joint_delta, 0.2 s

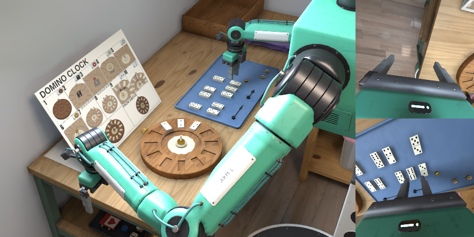R joints 14 46 -23 95 47 -90 28, 512 -421 80, 0 0 -100, -15 -99 0, 31. L joints 26 42 -28 89 48 -95 20, 574 400 122, 0 0 -100, 0 -100 0, 110. Torso joints 776. Base. Camera -80 1058 1155, 39 -66 -64, -87 -49 -2

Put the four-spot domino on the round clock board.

R495518491458516544395500 B500500500
